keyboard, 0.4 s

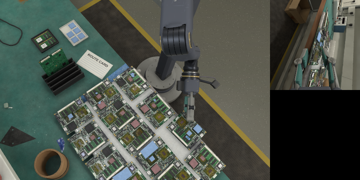R 233 892 260, -3 40 -92, -2 -92 -40, 37. Camera 925, 4 93 37, 100 -4 0

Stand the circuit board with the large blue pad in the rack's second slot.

> r22 w1 x37
